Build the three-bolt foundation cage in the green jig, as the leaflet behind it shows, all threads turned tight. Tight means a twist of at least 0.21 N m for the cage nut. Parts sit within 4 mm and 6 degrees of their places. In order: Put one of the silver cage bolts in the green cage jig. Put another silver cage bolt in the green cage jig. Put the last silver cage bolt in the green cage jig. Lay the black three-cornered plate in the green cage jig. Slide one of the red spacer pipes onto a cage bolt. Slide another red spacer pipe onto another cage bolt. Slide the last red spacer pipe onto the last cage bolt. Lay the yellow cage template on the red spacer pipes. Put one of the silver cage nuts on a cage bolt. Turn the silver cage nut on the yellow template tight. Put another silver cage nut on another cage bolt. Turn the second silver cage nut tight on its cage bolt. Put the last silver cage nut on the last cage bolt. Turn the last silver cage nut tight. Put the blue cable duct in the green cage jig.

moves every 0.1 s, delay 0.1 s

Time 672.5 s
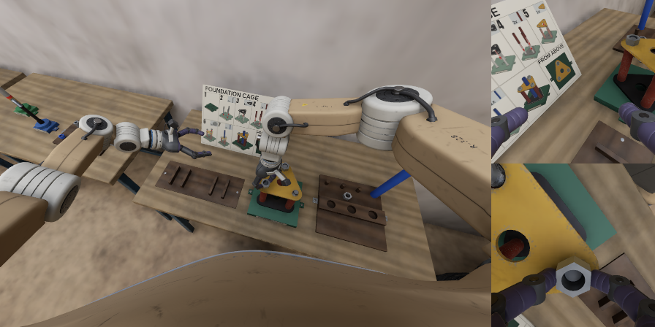C558 R520651323500600500407500462024t500479646i500520646e566559308 L464633354580550532537500407083t500550646i500450646e409579280 E495557

R501500498500555500500e498500499
R501500498500556500500e498501499
R501499497500556501500e497500501
R501500497500555501500e499501500
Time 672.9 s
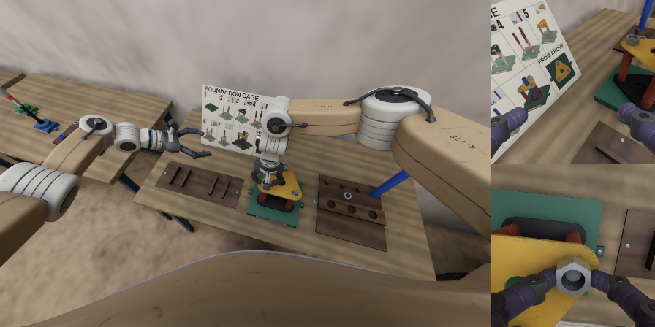C558 R520651323500600500408500539024t500479646i500520646e566559308 L464633354580550532537500407083t500550646i500450646e409579280 E495557

R501500498500555501500e498501500
R501500498500556500500e497500500
R500500498500556500500
R500499498500554500500e499506498
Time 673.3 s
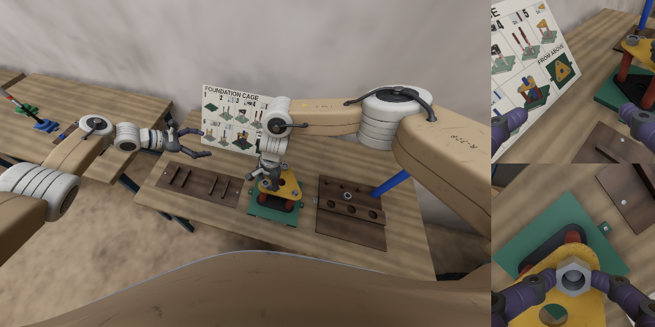C558 R520651323501600500463500593024t500479646i500520646e566559308 L464633354580550532537500407083t500550646i500450646e409579280 E495557

R500500498500542501500
R500500499500529501500
R500499499500515500500
R500499498500505500500
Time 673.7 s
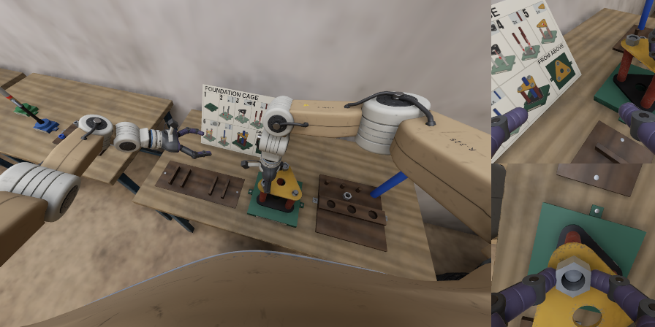C558 R520651323500600500508500600024t500479646i500520646e566561308 L463633354580550532537500407083t500550646i500450646e408579281 E495557

hold
hold
R501498499500500500500
hold
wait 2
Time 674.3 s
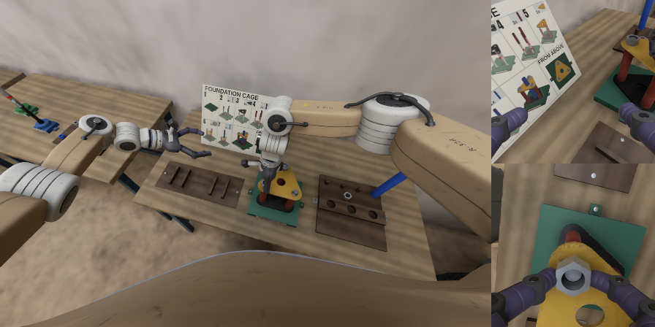C558 R520651323500600500509500600024t500479646i500520646e566561307 L464633354580550532537500407083t500550646i500450646e409579280 E495557

R500499498500492500500i500484495
R500500498500481500500t500504499i500493498
R499500499500465501500t500499500i500501500
R500499499500450501500t500497500i500503500
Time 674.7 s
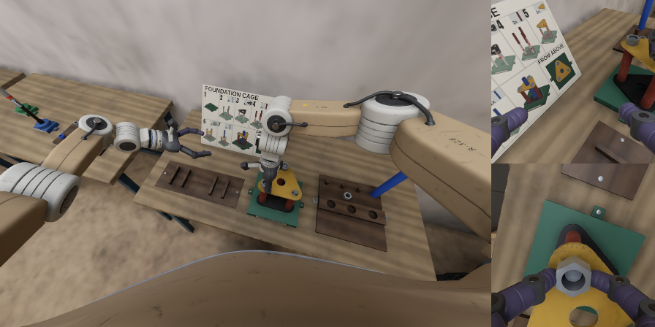C558 R520651323500600500483500599026t500478646i500521646e566560308 L463633354580550532537500407083t500550646i500450646e408579280 E495557

R500499499501443500500t500495500i500504500
R501499499501441500500i500503500e494486504
R501499498500441500500i500502500
R501498498500441500500
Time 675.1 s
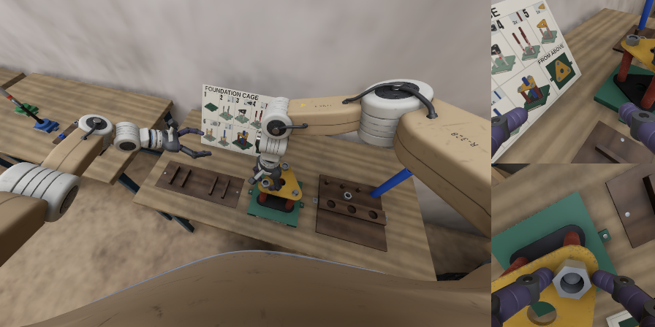C558 R520651323500600500415500553035t500474646i500525646e565555309 L464632354580550532537500407083t500550646i500450646e408579280 E495557

R501498498500443500500t500499500i500501500
R502498499500441500500i500501500
R502499499500441500500t500499500i500501500e491485502
R501499499500441500500i500501500
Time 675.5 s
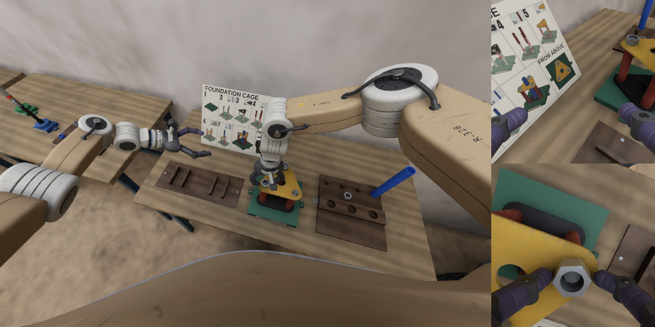C558 R520651323500600500404500474037t500473646i500526646e562550310 L463632354580550532537500407083t500550646i500450646e408579280 E495557

R501498499500442500500
R501498498500441500500
R501498498500442500500
R501499499500442500500e494494499
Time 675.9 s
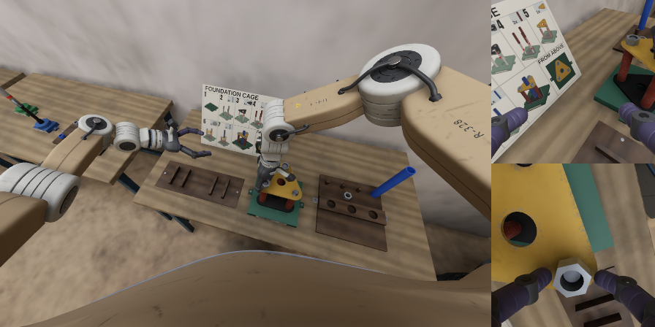C558 R520651323500600500455500411038t500472646i500527646e559544310 L464632354580550532537500407083t500550646i500450646e408579280 E495557

R501499499500442500500e497498499
R502499499500441500500e498502500
R502498499501442500500e502503500
R501498499501442500500e500504500
